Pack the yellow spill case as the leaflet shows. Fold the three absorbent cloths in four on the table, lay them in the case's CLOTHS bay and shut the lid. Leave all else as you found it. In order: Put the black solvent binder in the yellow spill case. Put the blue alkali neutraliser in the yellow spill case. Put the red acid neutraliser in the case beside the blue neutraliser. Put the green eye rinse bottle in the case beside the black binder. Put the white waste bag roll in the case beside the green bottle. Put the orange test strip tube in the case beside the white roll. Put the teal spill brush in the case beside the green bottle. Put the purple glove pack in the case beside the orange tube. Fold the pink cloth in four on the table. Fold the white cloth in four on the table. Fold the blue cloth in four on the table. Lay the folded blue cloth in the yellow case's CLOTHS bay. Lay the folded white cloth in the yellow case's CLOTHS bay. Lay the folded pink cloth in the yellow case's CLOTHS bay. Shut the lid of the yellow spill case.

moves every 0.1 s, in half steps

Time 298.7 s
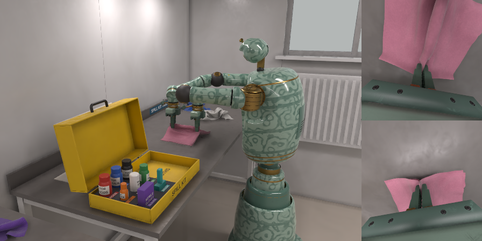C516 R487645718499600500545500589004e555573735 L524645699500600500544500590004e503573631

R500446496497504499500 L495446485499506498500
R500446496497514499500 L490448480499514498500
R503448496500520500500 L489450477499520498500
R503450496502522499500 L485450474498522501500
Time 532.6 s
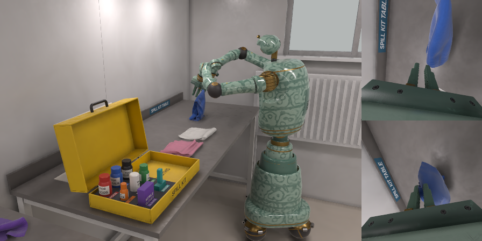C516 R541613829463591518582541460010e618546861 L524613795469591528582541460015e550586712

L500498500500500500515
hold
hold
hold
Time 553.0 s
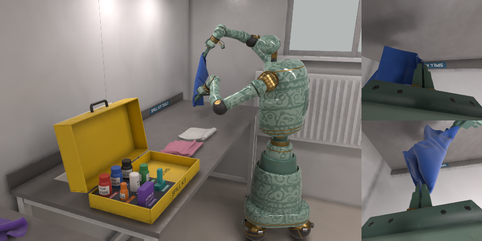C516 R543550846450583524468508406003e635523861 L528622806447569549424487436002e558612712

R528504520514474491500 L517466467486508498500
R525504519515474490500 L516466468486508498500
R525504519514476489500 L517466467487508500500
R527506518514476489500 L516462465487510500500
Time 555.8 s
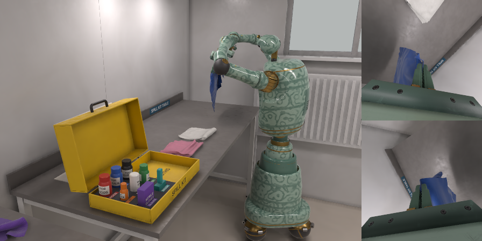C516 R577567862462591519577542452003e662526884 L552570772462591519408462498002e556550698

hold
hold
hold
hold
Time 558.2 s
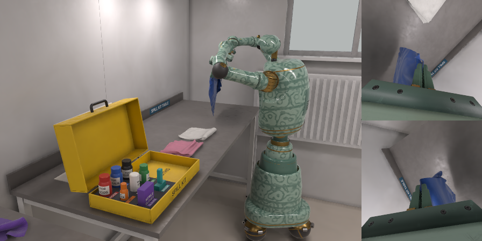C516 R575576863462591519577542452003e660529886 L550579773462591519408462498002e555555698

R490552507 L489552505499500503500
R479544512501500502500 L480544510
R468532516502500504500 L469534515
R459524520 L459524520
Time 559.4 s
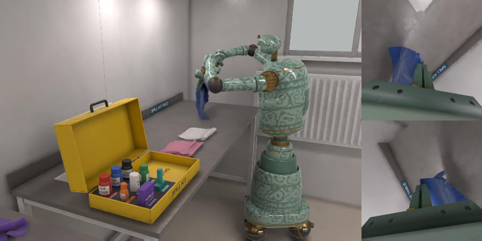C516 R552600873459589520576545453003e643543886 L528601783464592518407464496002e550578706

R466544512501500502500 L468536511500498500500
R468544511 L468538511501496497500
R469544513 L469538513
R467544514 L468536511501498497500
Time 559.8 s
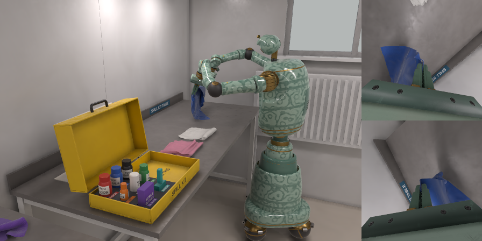C516 R544610876459589521576546453003e636549885 L520610786465592517406466494002e550584710

R466544512501500502500 L468534511e503534519
R467544510 L469534510500496500500
R470544508 L473534509502496499500
R475546503 L481526503501496497500
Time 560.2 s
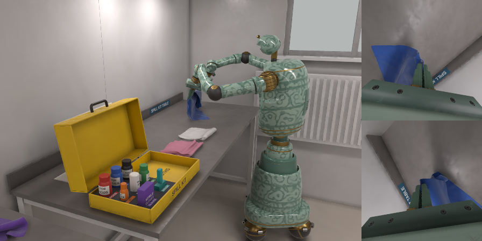C516 R537620878459589521575546453003e630556882 L513617788466593517406468491002e551591714

R479548497 L489518496501496497500
R479552494501500502500 L496514493500496496500
R480552492 L497514490500496496500
R482554491 L497512490500496496500
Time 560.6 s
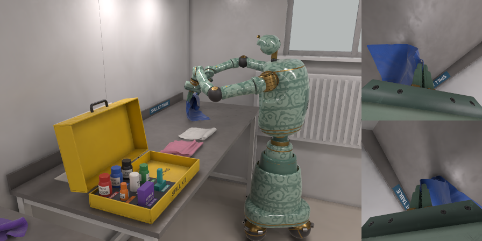C516 R532632877458588521575546453003e625563880 L512621787469594515405470488002e551593713

R482554491 L497512490500496496500
R482552491 L498512492500494496500
R483550493 L498512492
R485546492 L498510492499496498500
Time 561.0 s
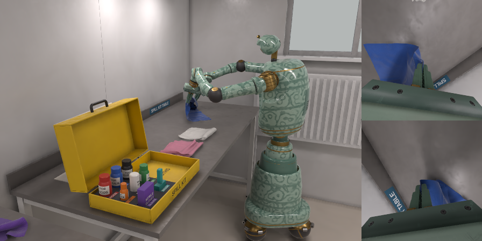C516 R528644875458588521575546453003e620572876 L511624785471594514405473485002e551594713

R488540493 L498508492501496497500
R491528495 L499506494501498497500
R494520496 L500504496
R497508499 L501500497499500498500
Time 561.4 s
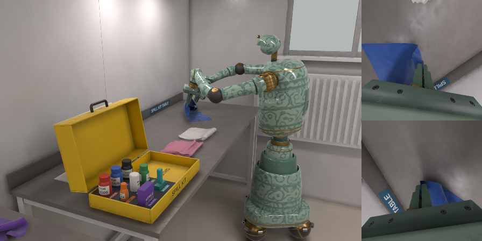C516 R526649874458588521575547453003e617577872 L511625784472595514405474484002e552594712

hold
hold
hold
hold
R506488504497500499524
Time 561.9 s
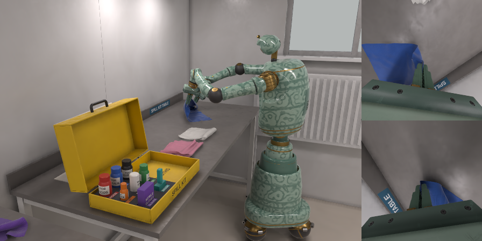C516 R527649874458588521575547453003e617577872 L511625784472595514405475484002e551594712

R512474507496502495528
R521460507492506493500
R528448502490508489505
R532448493489510487500
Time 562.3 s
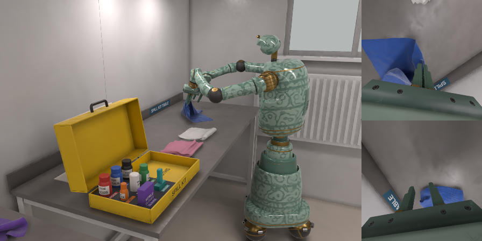C516 R531640875464592517575539447036e620572875 L511625784472595514405475484002e551594712

R531454482489512486505
R533464466489514487500 L502500499
R532472451490518489506
R533482444490520489500
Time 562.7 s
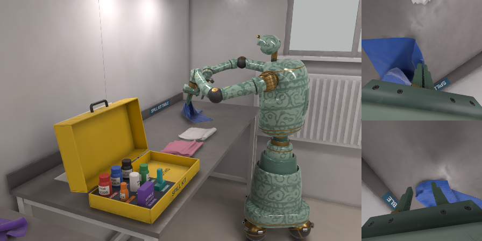C516 R538633868474596514571529436047e621565876 L511625784472595514405475484002e551594712

R532486438488518490506e495476489
R531486436489518492500
R533486435491520491505
R532486433490520489500
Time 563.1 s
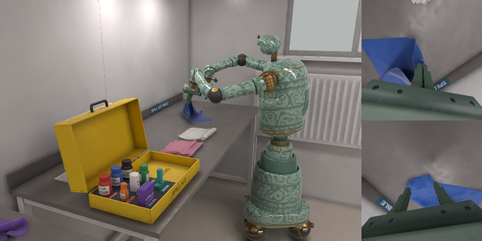C516 R545631854482598510563519424058e620560874 L511625784472595514405475484002e551594712

R532488433490518489506
R528492435491518491500
R524496435491518491500
R519504435491518491500
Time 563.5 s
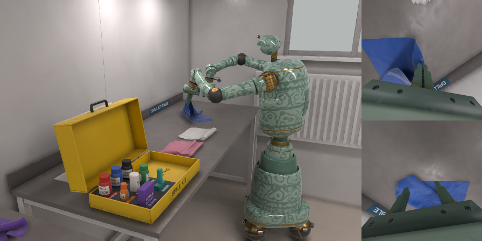C516 R550629840490599505553510416064e618558870 L511625784472595514405475484002e551594712

R512510434494516492503
R506516435495516494500
R504522436495516494500
R502524437495516494500
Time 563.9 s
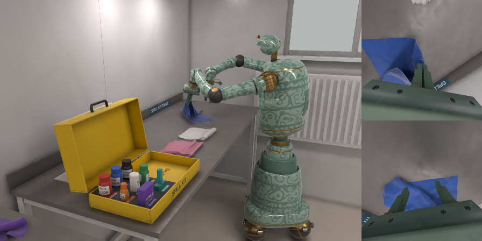C516 R551634826495600502542504409067e614560864 L511625784472595514405475484002e551594712

R501524437496516495500
R501522442497514495500
R500518451498512496503
R500514464496508497500
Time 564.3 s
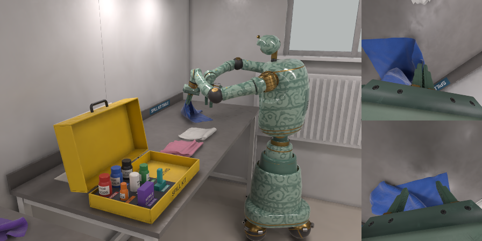C516 R551638814499600501533501405070e609564855 L511625784472595514405475484002e551594712

R501510475497506499500
R502504486
hold
R502498499500500500500
hold
R500500500
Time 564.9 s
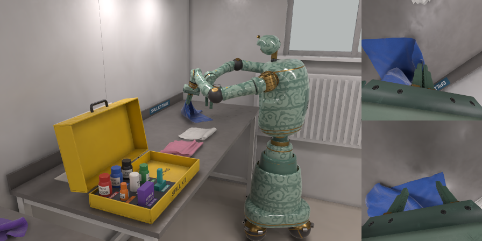C516 R551639812499600500531500405070e608566853 L511625784472595514405475484002e551594712

R498506496500498500500
R497514490500496500500
R495522485500496500500
R493526481500494500500
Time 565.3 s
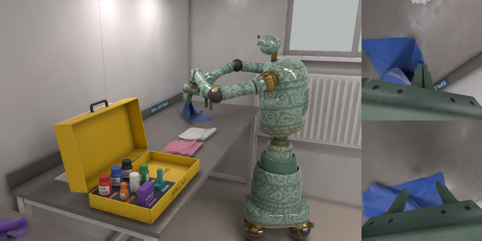C516 R550642810500600500533500405070e607568851 L511625784472595514405475484002e551594712

R491530478500492500500
R493532477500494500500
R494534478500494500500
R495534485500496500500
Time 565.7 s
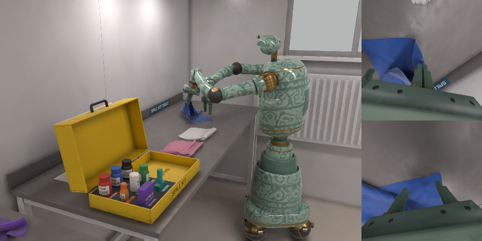C516 R548649805500600500537500407070e605573845 L511625784472595514405475484002e551594712

R496532491500498500500
R500528496
R502520499
R502516499
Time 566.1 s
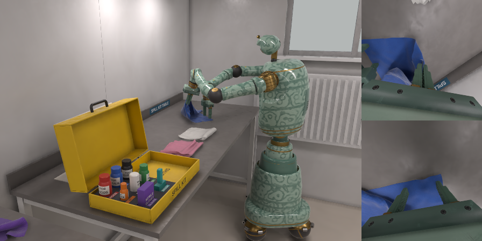C516 R548656804501600500538500408070e604578843 L511625784472595514405475484002e551594712

R500508500
hold
hold
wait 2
R500502500
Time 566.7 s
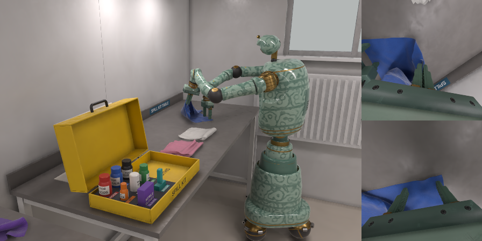C516 R548657804500600500538500408070e604578843 L511625784472595514405475484002e551594712

R500504500
R502504499
R502504499
R502504499
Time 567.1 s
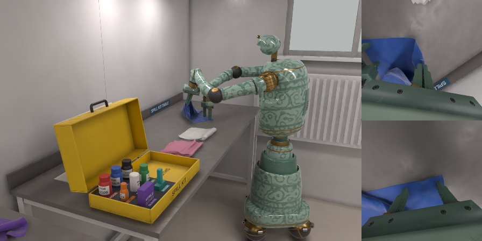C516 R548658804500600500538500408070e604579843 L511625784472595514405475484002e551594712

R502504499
R502504499500500500497
R502506499500500500509
hold
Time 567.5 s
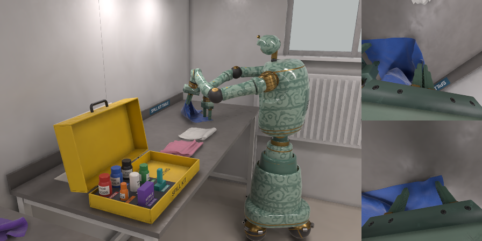C516 R548658804500600500538500408069e604579842 L511625784472595514405474484002e551594712

R502504499
hold
hold
hold
R501504502500500500497
